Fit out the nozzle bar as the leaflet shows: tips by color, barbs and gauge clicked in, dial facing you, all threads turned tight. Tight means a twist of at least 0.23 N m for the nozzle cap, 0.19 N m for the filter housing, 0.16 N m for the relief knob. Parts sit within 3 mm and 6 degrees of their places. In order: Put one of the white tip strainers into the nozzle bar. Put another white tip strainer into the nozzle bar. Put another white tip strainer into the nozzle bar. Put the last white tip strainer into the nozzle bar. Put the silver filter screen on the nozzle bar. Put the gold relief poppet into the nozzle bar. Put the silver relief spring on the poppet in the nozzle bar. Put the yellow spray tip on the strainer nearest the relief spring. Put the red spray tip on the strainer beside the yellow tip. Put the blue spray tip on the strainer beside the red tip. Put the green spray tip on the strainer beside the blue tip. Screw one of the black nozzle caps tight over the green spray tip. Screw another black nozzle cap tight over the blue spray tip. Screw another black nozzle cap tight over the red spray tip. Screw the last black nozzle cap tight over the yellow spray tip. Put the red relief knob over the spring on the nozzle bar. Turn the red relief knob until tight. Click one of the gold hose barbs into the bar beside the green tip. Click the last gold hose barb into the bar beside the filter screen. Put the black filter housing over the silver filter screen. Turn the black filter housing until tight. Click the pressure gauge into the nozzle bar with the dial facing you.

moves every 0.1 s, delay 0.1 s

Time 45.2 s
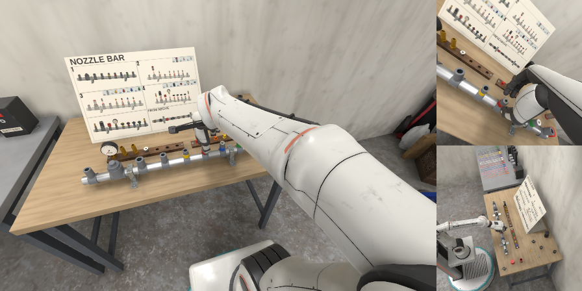C544 R485623374502600505473495596034t521539676i534594678m509596678r486557592l470556580e536537248

R500488500l500500502
R496482501l500500502
R490478502l500500502
R478481505499499500500l500500502
R466490508
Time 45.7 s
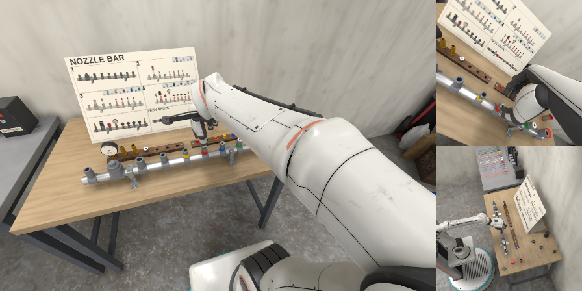C544 R479614375502600505474496596034t521539676i534594678m509595678r486557594l469556583e536537250

R457499510499500501500l501499501
R454506511499500501500l501499501
R453512511499499501500
R454515510499499501500
R455516509
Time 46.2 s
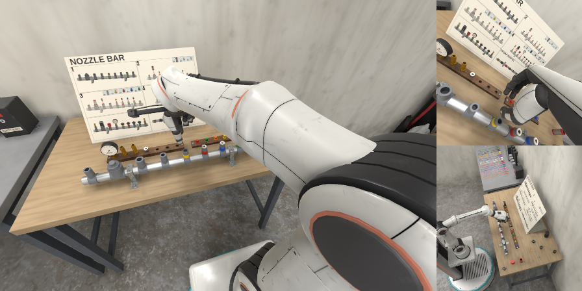C544 R452618381502600502473499596034t521539676i534594678m509595678r486557594l470555584e528534268

R454519510500500502500
R455520510499500502500
R457521510
R459521509500499502500
R460523509500499502500
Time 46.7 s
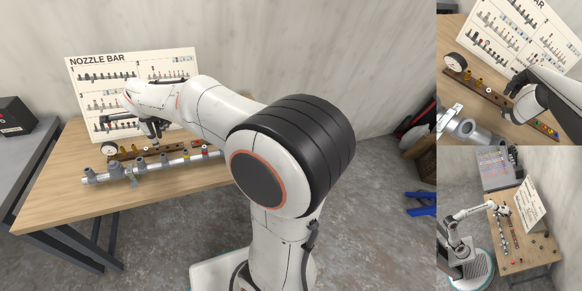C544 R430628386501600500473500596034t521539676i534594678m509595678r486557594l470555584e513537284

R468520508
R479516505
R490508502
hold
R501499500500500501500
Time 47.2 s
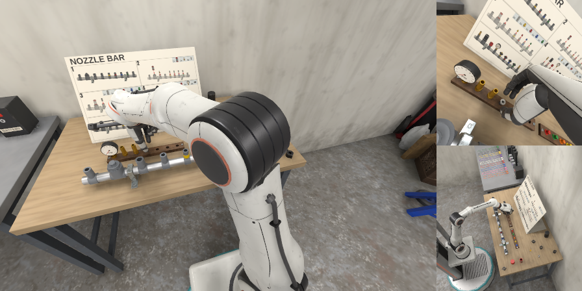C544 R419636388500600500473500596034t521539676i534594678m509595678r486557594l470555584e505540290

hold
hold
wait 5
R502498499
hold
hold
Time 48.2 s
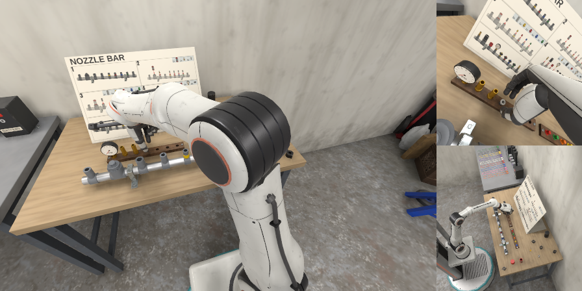C544 R420636388500600500473500596034t521539676i534594678m509595678r486557594l470555584e505540290

hold
R499503501
R497508502
R498511501
R500511499
R502506499
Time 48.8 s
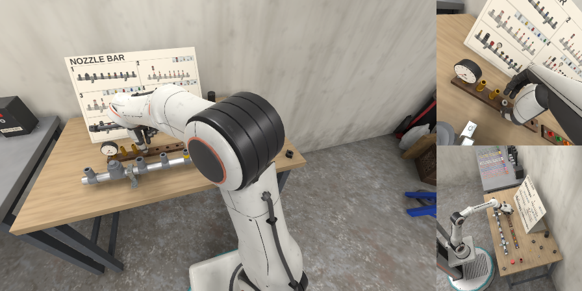C544 R419639389500600500473500596034t521539676i534594678m509595678r486557594l470555584e503541292

hold
hold
R501499499
Rt500502500i500497500m500498500
Rt500504500i500495500m500495500
hold
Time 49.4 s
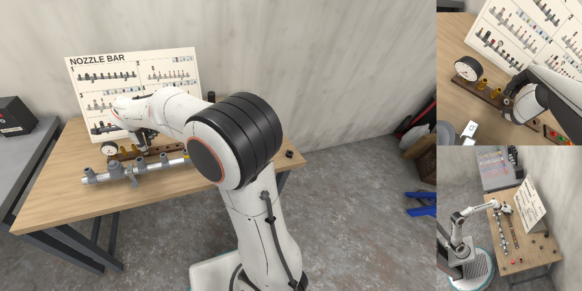C544 R419641389500600500473500596031t521540676i534592678m509593678r486557594l470555585e503541292

Rt500503500i500495500m500495500
Rt500503500i500495500m500495500
Rt500503500i499495500m500495500
Rt500503500i499495500m500495500
Rt500503500i500495500m500495500
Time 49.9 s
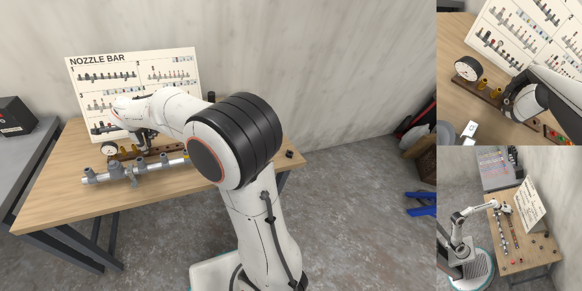C544 R419641389500600500473500596018t521545676i534584678m509585678r486557594l470555584e503541292

Rt500503500i500495500m500495500
Rt500504500i500495500m500495500
Rt500499500i500500499m500495500
Rt500501500i500498500m500499500
Rt501506499i499497499m500499499r500500498l500500499
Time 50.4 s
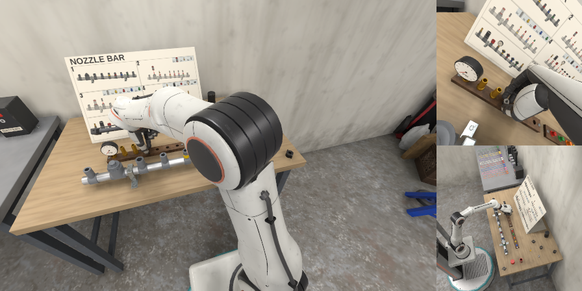C544 R419641389500600500473500596012t521546677i534580678m509578678r486557594l470555585e503541292

Rt501506499m500501499r500500496l500500496
R501498500i499496499m500499499r500500496
R501491500m500498499r500500496l501501496
R503484499r499501497
R512478495r499501497l500501498
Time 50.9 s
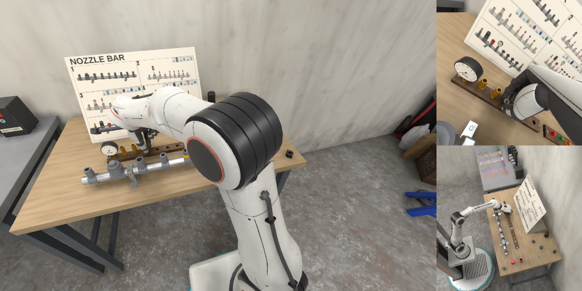C544 R419638389500600500473500596010t521548677i534579679m509579678r486557589l470556580e504541291

R522476491
R533475487
R542475484
R545477482t501506499r500501499l501500499
R546479482r500501498
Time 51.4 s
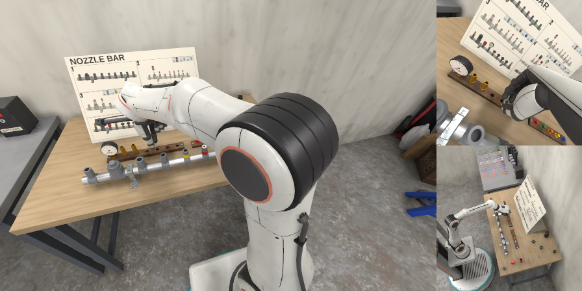C544 R437625382499600501473499596009t521548677i534579679m509579678r486558586l469557578e519535278

R546481482r500501498l501501498
R548482482r500501498
R546485482
R543487483
R532493488
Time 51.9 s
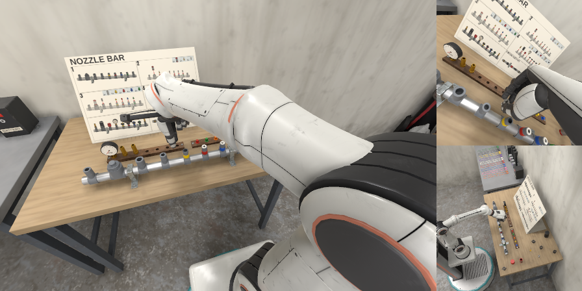C544 R459617373499600501473499596009t521548677i534579679m509579678r486559584l470558576e534535259

R521498492
R511501496
R504500499
hold
hold
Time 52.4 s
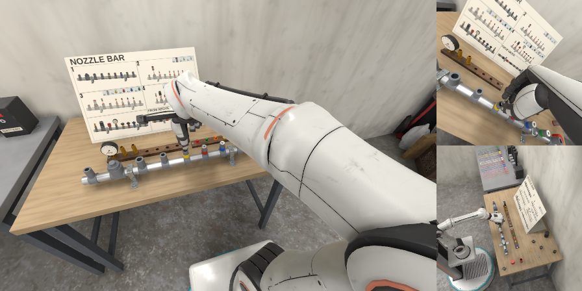C544 R467616370500600500473500596009t521548677i534579679m509579678r486559584l470558576e536536255

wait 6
R500500500
hold
hold
hold
R500503499
R500506499
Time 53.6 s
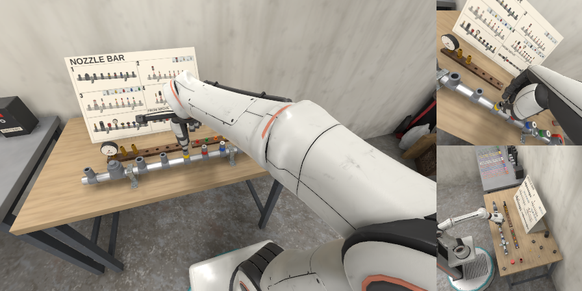C544 R466616370500600500473500596009t521548677i534579679m509579678r486559584l470558576e536536255

R500509499
R501510499
R501511499
R501509500
hold
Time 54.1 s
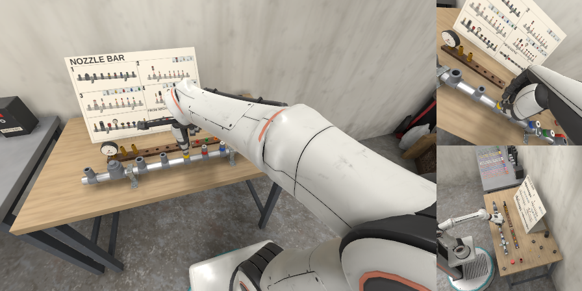C544 R466622370500600500473500596009t521548677i534579679m509579678r486559584l470558576e536536256

hold
R501497500
R501494501
hold
R501498501
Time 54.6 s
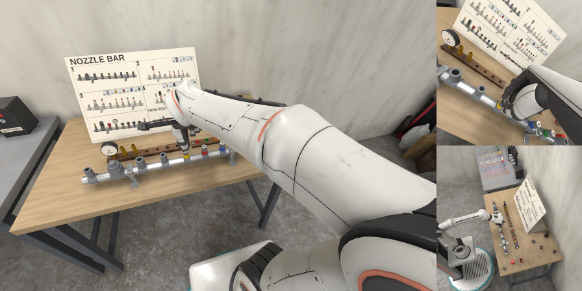C544 R466620370500600500473500596009t521548677i534579679m509579678r486559584l470558576e536536256

R501499500
hold
hold
hold
hold
R501503500
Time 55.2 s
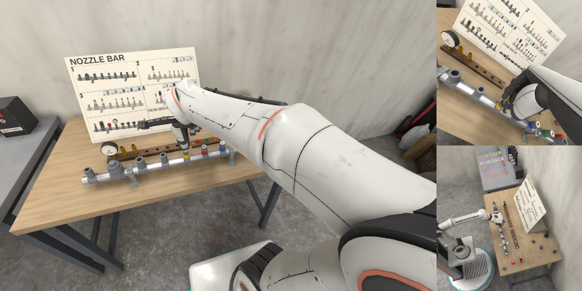C544 R466620370500600500473500596009t521548677i534579679m509579678r486559584l470558576e536536256

R501506500
hold
hold
hold
Rt500503499i500498499m500499500
Rt500499500i500499500m500499500
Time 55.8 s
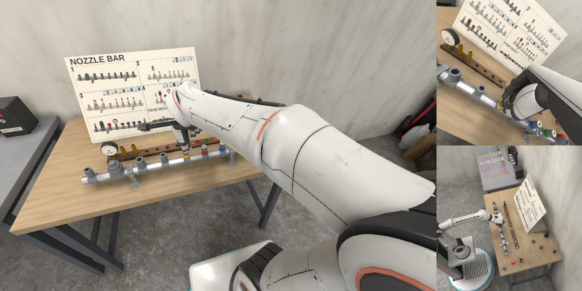C544 R466622370500600500473500596009t521548677i534579679m509579678r486559584l470558576e536536256

R501500500500499500500i500501500m500501500
Rt500499500i500502500m500502500
Rt500498500i500503500m500503500
R500498500500499500500t500497500i500503500m500503500
R501493500t501493500i499510500m500509500r500499503l500499502
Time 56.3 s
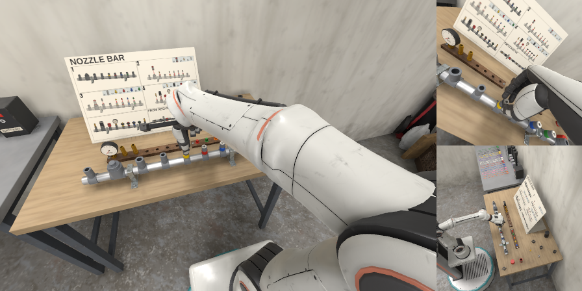C544 R467622370500600500472500596014t521546677i534582679m509581678r486559584l470558576e536536256

R503487501t501489500i500514500m500514500r500501504l500498506
R513484507t500486500i500517500m500517500r500500505
R525485514500499500500t500492499r500500504l501498504
R535490521i500505499l501500502
R542495524500498500500r500500503l501500502
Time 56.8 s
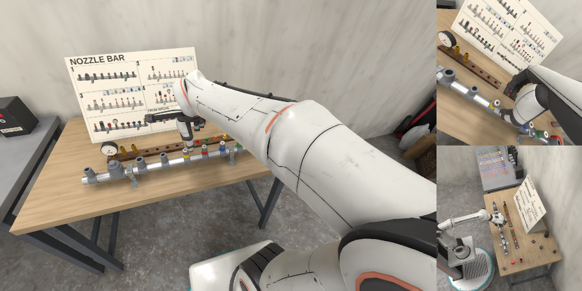C544 R474615375500600500470500595048t521531677i534601679m509600678r486558590l470555583e534536254

R544499526500498500500r500499502l500500502
R544501526501498500500r500499502
R545504526501498499500
R545504526501498499500
R545505526500498499500
